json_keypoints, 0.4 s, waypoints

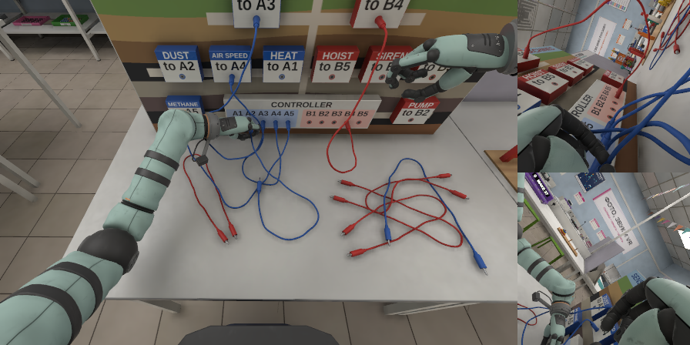R 484 -210 309, 28 43 -86, 12 87 47, 7, tips 15 26 90, 15 54 91, 5 36 62. L 640 15 68, 41 -45 -80, -9 85 -52, 0, tips 14 -32 90, 16 -45 92, 5 -38 53. Base. Head 0 41. Camera 184 -1 507, 60 0 -80, 0 -100 0
{"right": {"points": [450.7, -260.9, 411.8, 482.5, -221.3, 302.2, 485.6, -197.9, 314.8], "thumb": [14.7, 25.6, 90.3], "index": [14.8, 53.7, 91.3], "middle": [5.0, 36.3, 62.3]}, "left": {"points": [591.1, 69.1, 164.0, 638.8, 23.9, 63.1, 640.7, 7.0, 73.6], "thumb": [13.8, -31.8, 90.2], "index": [15.7, -45.1, 91.8], "middle": [5.4, -37.6, 53.0]}, "base": [0.0, 0.0, 0.000], "head": [-0.001, 0.721]}

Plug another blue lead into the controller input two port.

{"right": {"points": [450.8, -261.0, 411.8, 482.5, -221.3, 302.3, 485.6, -198.0, 314.8], "thumb": [14.9, 25.8, 90.5], "index": [14.8, 53.8, 91.3], "middle": [5.1, 36.8, 62.3]}, "left": {"points": [600.0, 70.0, 164.3, 647.8, 24.8, 63.4, 649.6, 7.8, 73.9], "thumb": [15.5, -37.4, 87.9], "index": [16.7, -39.8, 88.7], "middle": [5.4, -37.6, 52.9]}, "head": [0.002, 0.721]}
